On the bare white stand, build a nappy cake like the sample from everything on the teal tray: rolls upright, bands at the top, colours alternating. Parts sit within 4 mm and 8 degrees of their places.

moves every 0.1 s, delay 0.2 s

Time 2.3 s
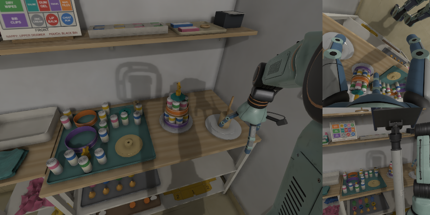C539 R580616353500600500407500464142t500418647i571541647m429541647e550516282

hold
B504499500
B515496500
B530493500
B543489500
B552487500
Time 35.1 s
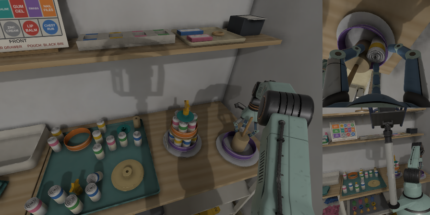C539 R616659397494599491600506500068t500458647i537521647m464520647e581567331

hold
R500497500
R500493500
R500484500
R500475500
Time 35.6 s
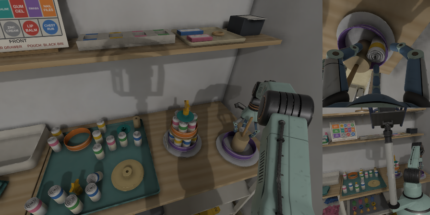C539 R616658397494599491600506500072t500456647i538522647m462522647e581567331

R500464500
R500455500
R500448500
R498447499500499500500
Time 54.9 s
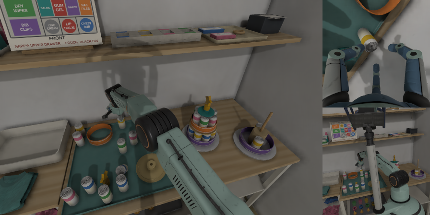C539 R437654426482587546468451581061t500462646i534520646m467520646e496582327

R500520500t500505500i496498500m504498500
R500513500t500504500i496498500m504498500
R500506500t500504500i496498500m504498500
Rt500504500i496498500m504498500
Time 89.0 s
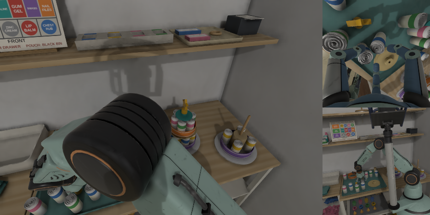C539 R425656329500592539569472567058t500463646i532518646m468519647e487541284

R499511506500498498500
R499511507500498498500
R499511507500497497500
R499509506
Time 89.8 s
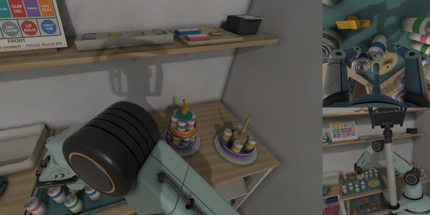C539 R425662333503592539564469570058t500463646i532518646m468519647e483546287

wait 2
Rt500504500i496498500m504497500
hold
Rt500504500i496498500m504497500
Rt500504500i496498500m505498500
Rt500504500i496498500m505498500
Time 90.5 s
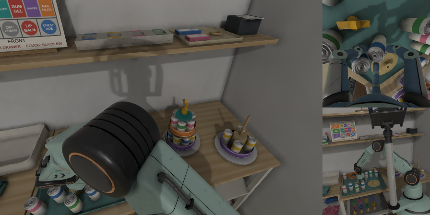C539 R425662333503592539564469570050t500467646i528517646m471516647e483546287

Rt500504500i496498500m505498500
Rt500504500i496498500m504497500
Rt500499500i499499500m500499500
Rt500503499i496497498m505497498
Rt500507498i491495497m510494496
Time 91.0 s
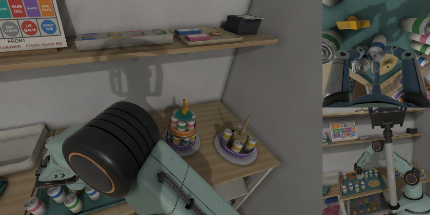C539 R425662333503592539564469570041t500471647i525515647m476514647e483546287

Rt500511496i488493495m513493494
hold
R500499501m512493495
R500497501t500509497
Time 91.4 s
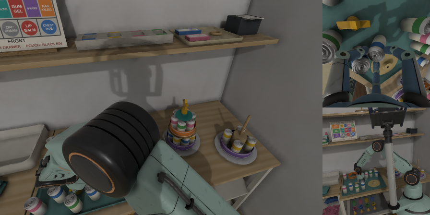C539 R425662333503592539564469570039t500472646i524514646m477514646e483546287

R500493502
R501488502
R506483504499500500500
R515479507
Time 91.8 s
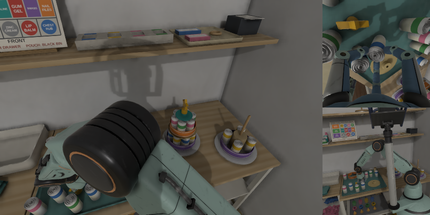C539 R425660333503592539564469570039t500472646i524514646m477514646e485545286

R526478510498500499500
R537479513496500499500
R547483516495501500500m511492495
R556486518495501500500
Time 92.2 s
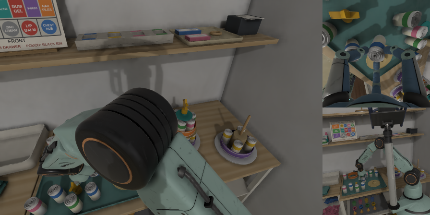C539 R433651337503593536563470571039t500472646i524514646m477514646e494536287

R561488519494501499500
R562489520494501499500
R563489520494501499500
R562489519494501499500
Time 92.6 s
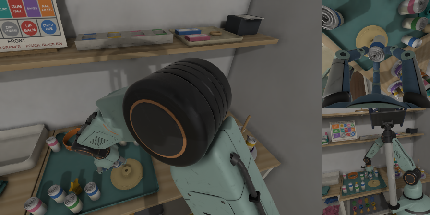C539 R458645344503596528564476573039t500472646i524514646m477514646e511527289

R562489520494501498500
R563489520495501498500
R563489520495501499500
R563489520494501499500
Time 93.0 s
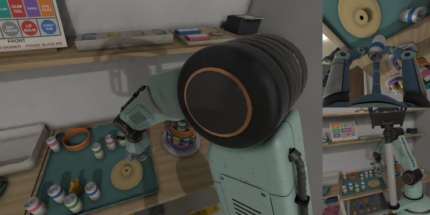C539 R485641352504598520565483574039t500472646i524514646m477514646e525522289

R562489520494501499500
R563489520494501499500m510491496
R563490519494501498500
R564490520494501498500
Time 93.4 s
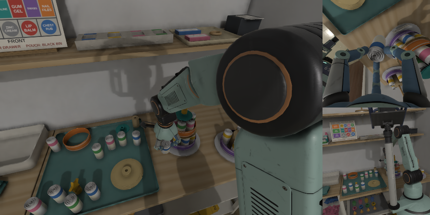C539 R512636360504599511566489574039t500472646i524514646m477514646e534520289

R564489520495501498500
R563489520495501499500
R562490521494501499500
R562492523494501499500
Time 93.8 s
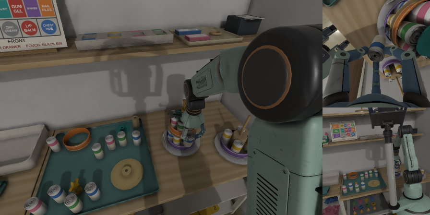C539 R540631368505600503567495574039t500472646i523514646m476513646e542522295

R559493527494501498500
R557495531494501498500
R555497535494501499500m512492495
R553499539495501499500
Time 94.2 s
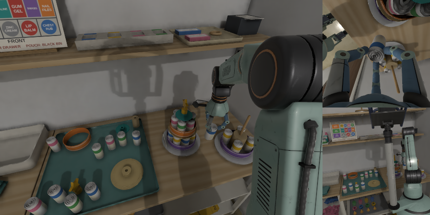C539 R566627378505600493568502573039t500472646i523514646m476513646e551529307

R550501539495501499500
R546504538495501499500
R539510534496500499500
R532516528497500499500
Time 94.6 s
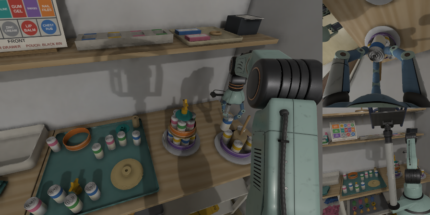C539 R589627394504599484569508571039t500472646i523514646m477513646e563549325

R521523519498500499500
R511529510
R505530505
R501527502
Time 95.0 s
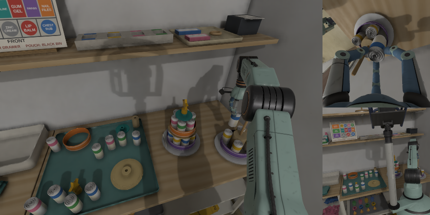C539 R601635404505598479570511571039t500472646i523514646m477513646e571569335

R500521501
R499514500
R500508500
hold
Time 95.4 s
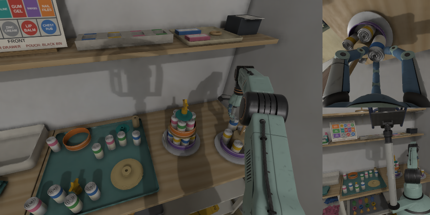C539 R602645405505598480570511571039t500472646i523514646m477513646e571572337

hold
hold
hold
hold
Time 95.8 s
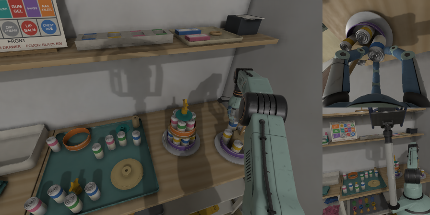C539 R602647405505598480570511571039t500472646i523514646m477513646e571572337

R500500498
R500501496
R501502494500500501500
R502504493501500501500
R501506495
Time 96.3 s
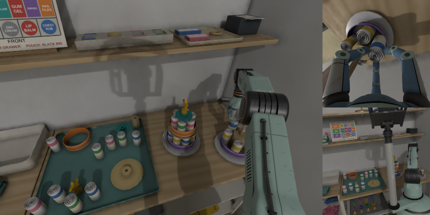C539 R602647404505598480570511571039t500472646i523514646m477513646e571570336

R500508498
R500511500
R501511500
R500509500
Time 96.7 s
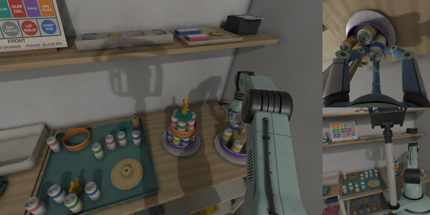C539 R603651402504598481570511571039t500472646i523514646m477513646e571568335

R500507500
Ri490493496m512493495
hold
hold
